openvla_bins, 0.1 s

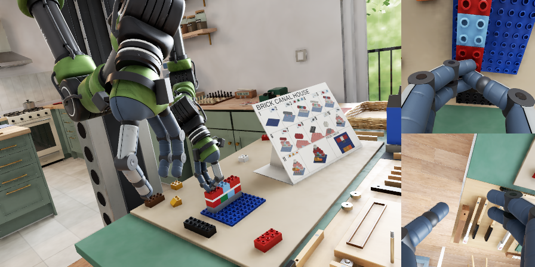R -60 60 407, 17 95 25, 41 -30 86, 45, tips 0 -32 145, 12 30 146, -12 31 146. L 31 157 855, 15 95 29, 68 12 -72, 0, tips 0 2 140, 12 0 143, -12 0 143. Base. Camera 467, -17 -95 -25

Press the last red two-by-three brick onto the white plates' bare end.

129 129 127 128 128 128 92 128 128 128 128 128 128 128 128 128 127 122 125 128 128 128 0 128 128 128 128 128 128 128 128 128 128 128 128
